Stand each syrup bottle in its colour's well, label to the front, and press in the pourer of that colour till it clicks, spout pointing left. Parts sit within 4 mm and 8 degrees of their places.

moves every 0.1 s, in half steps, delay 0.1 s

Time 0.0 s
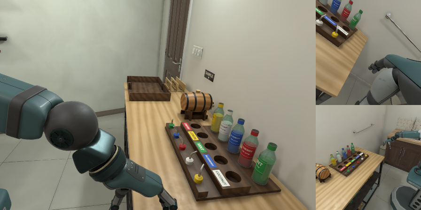C523 R497590312500600499600500503096t515488623i521606624m504606625e382520307

hold
R500498500
R500492500e500492500
R500482500e500482500
R500474500e500472500
R500468500e500466500
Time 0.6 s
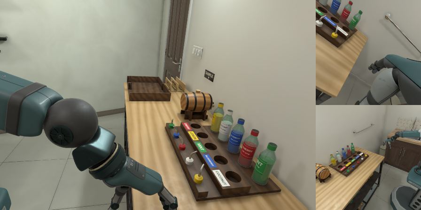C523 R497588312500600499600500503096t515488623i521606624m504606625e382518307

R500460500e500460500
R500452500e500456500
R500444500e498454499
R500446500e498454499
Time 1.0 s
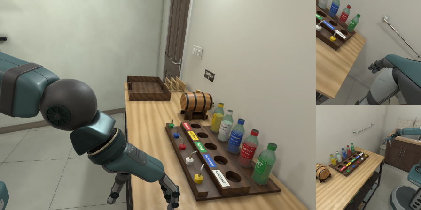C523 R498580312500600499600500503096t515488623i521606624m504606625e382510307

R500454500e500456500
R501458498e500456500
R501458498e500456500
R500456500e500456500
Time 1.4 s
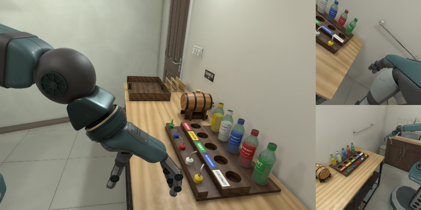C523 R498570312500600499600500503096t515488623i521606624m504606625e382501307

R500456500e500456500
R500458500e500456500
R500456500e500456500
R500456500e500456500
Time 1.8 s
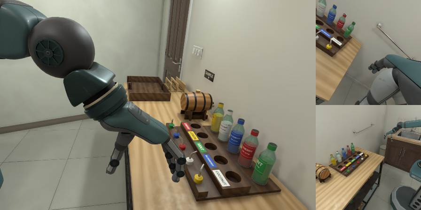C523 R498560312500600499600500503096t515488623i521606624m504606625e382492307

R500454500e500456500
R500456500e500456500
R500460500e500456500
R500458500e500456500
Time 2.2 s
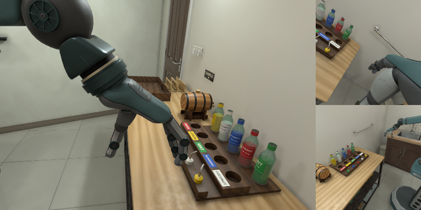C523 R498551312500600499600500503096t515488623i521606624m504606625e382483307

R500454500e500456500
R498456499e500456500
R500456500e500456500
R500456500e500456500
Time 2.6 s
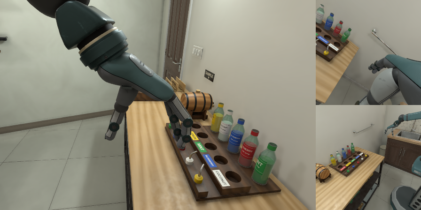C523 R497542312500600499600500503096t515488623i521606624m504606625e382474307

R500456500e500456500
R500458500e500456500
R500456500e500456500
R500456500e500456500
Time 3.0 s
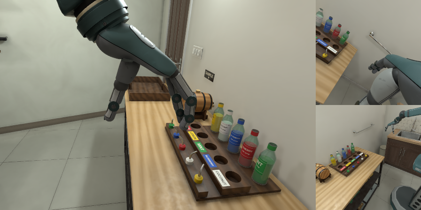C523 R497533312500600499600500503096t515488623i521606624m504606625e382464307

R500456500e500456500
R500456500e500456500
R500456500e500456500
R500458500e500456500
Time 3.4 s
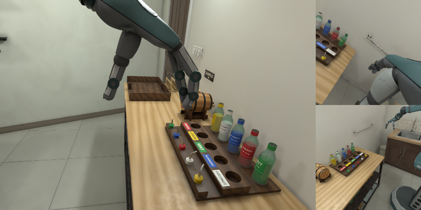C523 R497524312500600499600500503096t515488623i521606624m504606625e382455307

R500464500e502456501
R500472500e502460501
R500482500e502472501
R501488498
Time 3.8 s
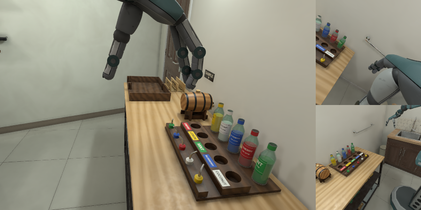C523 R497516312500600499600500503096t515488623i521606624m504606625e382446307

hold
R500498500
hold
hold
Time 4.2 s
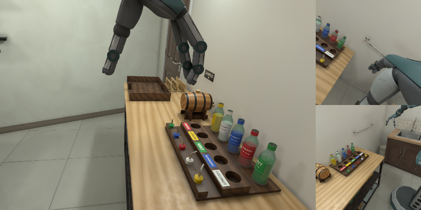C523 R498515312500600499600500503096t515488623i521606624m504606625e382445307

hold
B500500502
B500500506
B500500514
B500500522
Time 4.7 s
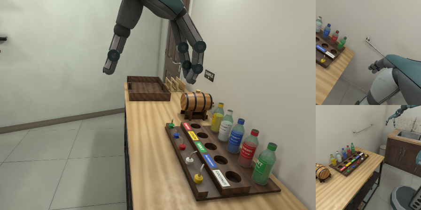C523 R497515314500600499600500504096t515488623i521606624m504606625e382445307

B500500530
B500500536
R499498502 B500500543
B500500549
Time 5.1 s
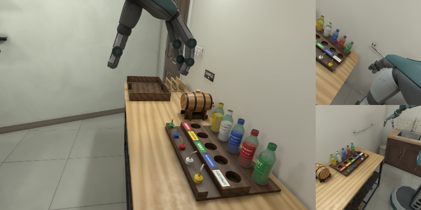C523 R496515326500600499599500513096t515488623i521606624m504606625e382445309

B500500556
B500500561
B500500567
B500500571
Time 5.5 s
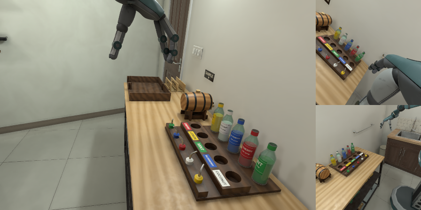C523 R491515349500600499596500529096t515488623i521606624m504606625e381445313

R499500502 B500500575
B500500579
B500500583
B500500586
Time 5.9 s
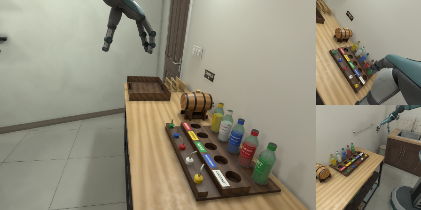C523 R478515378500600499587500549096t515488623i521606624m504606625e379445318

B500500587
B500500588
B500500588
B500500588
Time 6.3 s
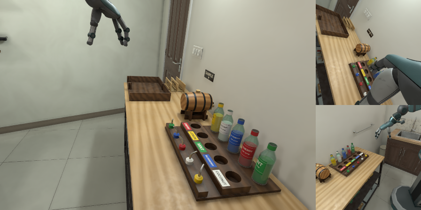C523 R457515406501600499572500569096t515488623i521606624m504606625e375445323

B500500588
B500500587
B500500585
B500500582
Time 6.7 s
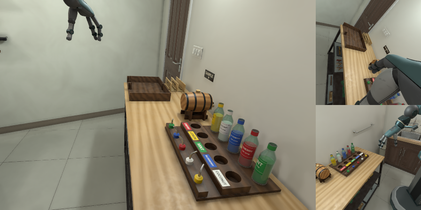C523 R429515427501600500552500585096t515488623i521606624m504606625e371445327

B500500578
B500500575
B500500570
B500500565
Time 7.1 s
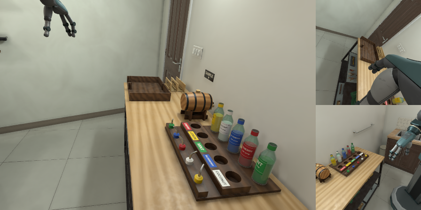C523 R400515440501600500532500595096t515488623i521606624m504606625e365445330

B500500559
B500500554
B500500548
R500500500 B500500541
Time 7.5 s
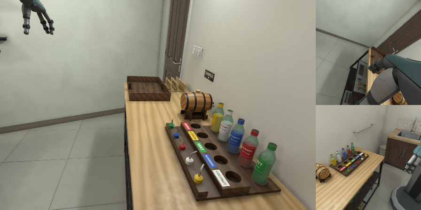C523 R377515446501600500516500599096t515488623i521606624m504606625e361445331

R503500499 B500500534
B500500527
B500500520
B500500512
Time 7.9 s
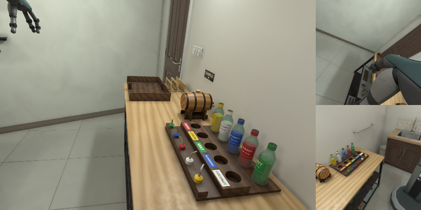C523 R364515447501600500507500600096t515488623i521606624m504606625e358445331

R502500501 B501500504
B505500494
B512500484
B520499473
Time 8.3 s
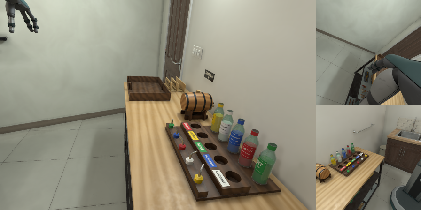C523 R364515448501600500506500600096t515488623i521606624m504606625e358445332

B529499462
R503502503 B537498453
B544498445
B550497438
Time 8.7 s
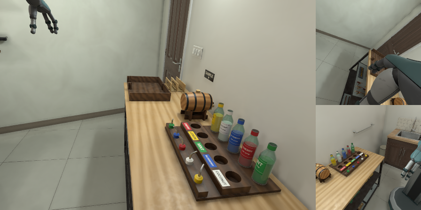C523 R378515457501600500516500599096t515488623i521606624m504606625e362445343

R502500501 B555497431
B559496425
B563495421
B566495418
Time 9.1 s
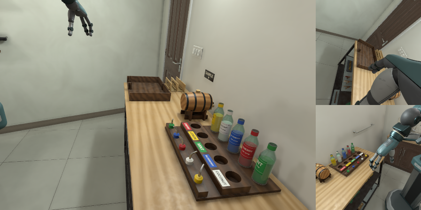C523 R415515474501600500538500593096t515488623i521606624m504606625e372445363

R504500501 B566495418
B566495418
B565495418
B563495421
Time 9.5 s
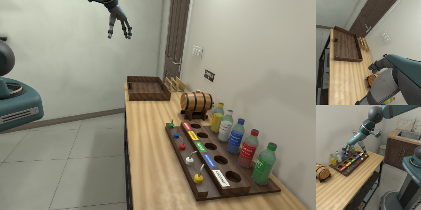C523 R453515482501600499556500583096t515488623i521606624m504606625e390445385

B560495425
B556496431
B550496438
B543497446
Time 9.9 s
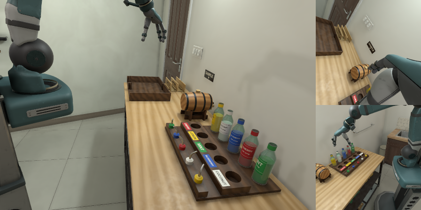C523 R494515481501600499573500568096t515488623i521606624m504606625e410445400

R497498497 B537498455
B530498465
B522498473
B513499484
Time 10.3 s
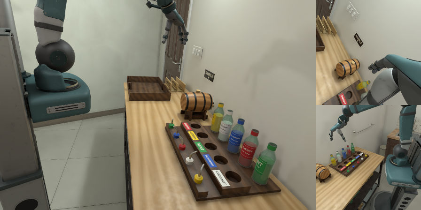C523 R521515475500600499583500556096t515488623i521606624m504606625e425445408

R496498499 B505499494
hold
hold
hold
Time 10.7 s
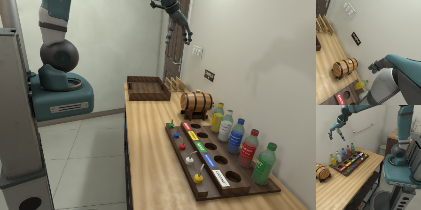C523 R523515475501600499583500555096t515488623i521606624m504606625e428445409

hold
hold
hold
hold
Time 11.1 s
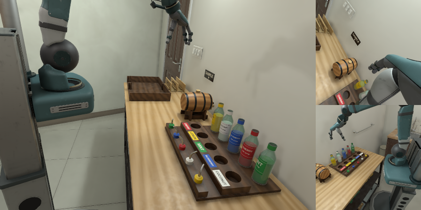C523 R524515474501600499584500555096t515488623i521606624m504606625e428445409

B500500500
hold
Ri501500500
Ri502500500m501500500
Ri502500500m502500500
Rm502500500
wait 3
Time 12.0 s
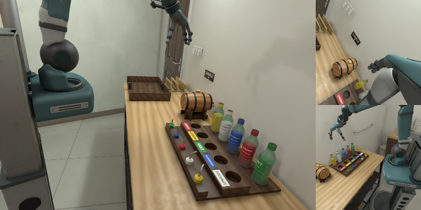C523 R524515474501600499584500555096t515488623i523605624m506606625e428445409

R501502498t500501500i500499500m500499500
R507510492496498499500t500511501i500485501m500488500
R517520483493496495500t500513501
R535540466488492491500t500514501i501488500m500488500
R549560452484488487500t500513500i501489500m500488500
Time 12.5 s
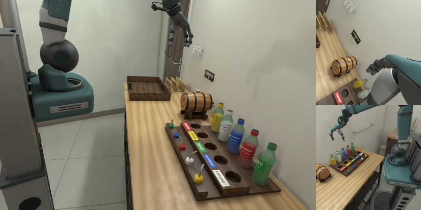C523 R526518472503600496582500557079t515499624i523591625m506595625e429445410

R562574440481484484500t500513500i500488500m500488500
R567580434477482482500t500512500i500488500m500488500
R568584430476480480500t500510500i500495500m500489500
R569586428477480476500t500503500i500495500m500495500
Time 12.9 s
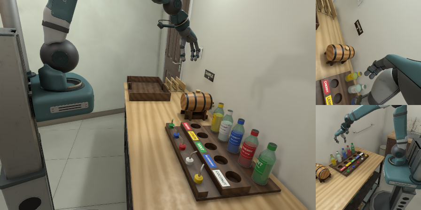C523 R539533459514597483575500566050t515514625i524577625m506581625e437447412

R569586428476480473500t500502500m500496500
R566584429475480471500t500503500
R560578433473480470500t501518496i499491498m500490497
R551568440476482469500t500506499i500497499m500496499
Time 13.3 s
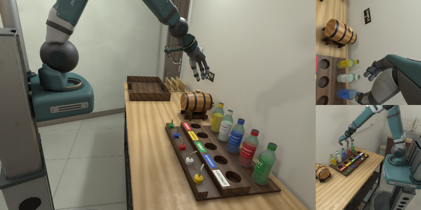C523 R553550445535589470565500576040t515519624i524574625m506575625e449450414

R536550456482488476500t500496500i500502500m500502500
R524532473489492483500
R511514487495496492500m500503501
R504504495497498497500
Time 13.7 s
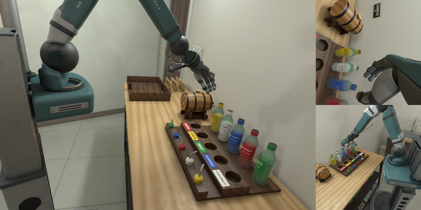C523 R561559437550579464558500581039t515520624i524573625m506574625e458454414

hold
hold
R512506509
R524516520500498500500
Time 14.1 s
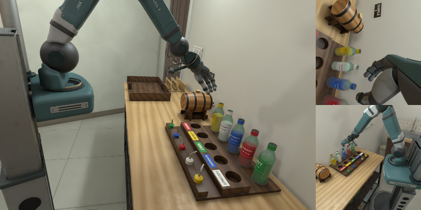C523 R561559437551578464558500582040t515519624i524574625m506575625e459455414

R548534538500496500500
R569548555500494500500
R580558563500494500500
R582564566500494500500
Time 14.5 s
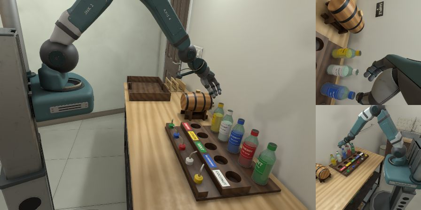C523 R572567445552578465555500583040t515519624i524574625m506574625e468461418

R578564565500494500500
R569560559501494498500
R552546544
R531530529
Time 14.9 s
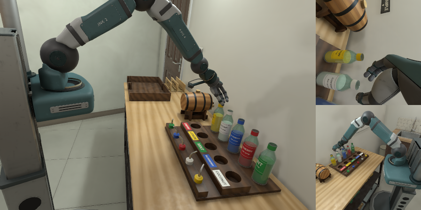C523 R588580457553578467552501585040t515519624i524574625m506575625e483477425

R513514516
hold
R499500502500500500500
hold
hold
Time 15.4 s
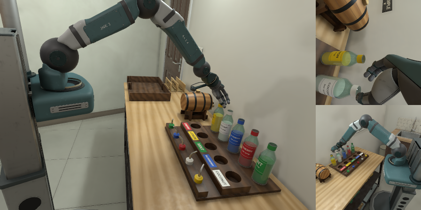C523 R591583460553578468551500586040t515519624i524574625m506574625e487483427

R508508497
R514518491500502500500
R521530485500504500500
R524536483t500505500i500496500m500495500
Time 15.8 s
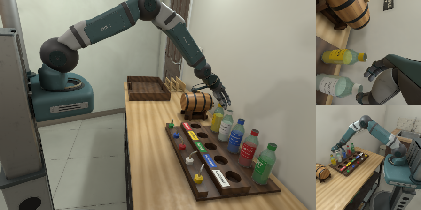C523 R593585458553578467552500585040t515519624i524574625m506574625e488485427

R522534487500504500500t500504500i500499500m500498500
R517524489i500497500m500497500
R509512493t500505499m500497499
Rt500501500m500498500
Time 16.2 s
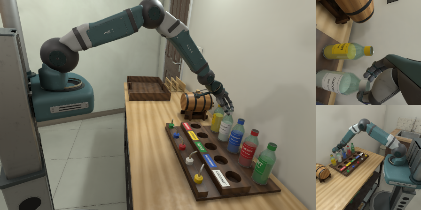C523 R597591456552578466554500584033t516523624i524571625m506571625e492491427

R500500500t500505500i500498500m500497500
Rt500501501i500497501m500496501
Rt500502500i500496500m500496500
Rt500497500i500495500m500495500
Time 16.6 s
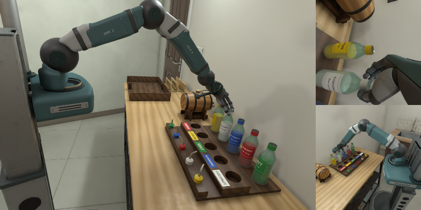C523 R597591456552578466554500584027t515526624i524568626m506567626e492491427

Ri500494500m500495500
Rm500495500
Ri500501500m500495500
Rt500503500i500498499m500499499
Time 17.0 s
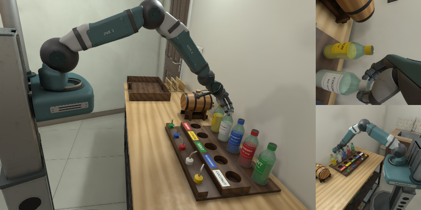C523 R597591456552578466554500584025t515523624i524563626m506561626e492491427

Rt501511498i499495498m500497498
Rt501517497i499492498m500494497
Rt501513497i499493498
Rt500511497
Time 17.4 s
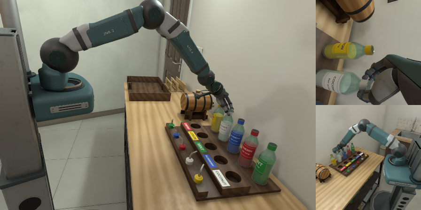C523 R597591456552578466554500584021t516526624i524563625m506561625e492491427

hold
hold
R500498500
R499492497
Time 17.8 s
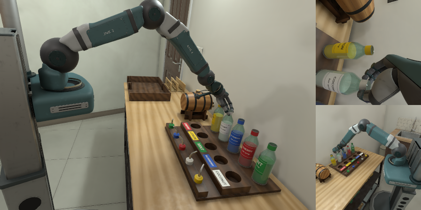C523 R597591456552578466554500584022t516525624i524562625m506561625e492491427

R497482497
R492472493t500512497
R483462483501502498500t500514497i499492498
R473454470501504498500t500516496i499491498m499492497
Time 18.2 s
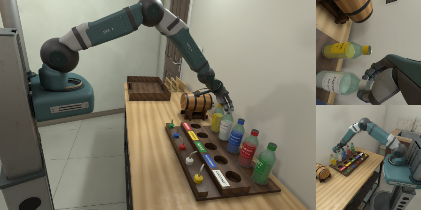C523 R596588455552578466554500584021t516525624i524562625m506561625e491489426

R462458455500506500500
R455466440499508502500t500516496i498491497m500492496
R457478423499510502500
R464488411500512500500
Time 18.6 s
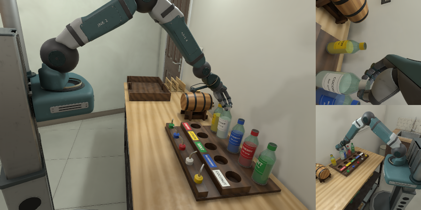C523 R589581447551578465557500582021t516526624i524562626m506561625e485479422

R475494404500514500500
R485496400500516500500
R494498395500518500500
R498498394500518500500
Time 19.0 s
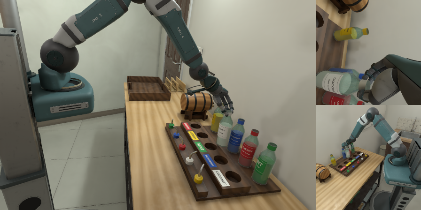C523 R583580425547578459566500575021t516525624i524562625m507561625e482472415

R501498393499518502500
R501498393497518501500
R497498396498518499500
R494500399500518500500
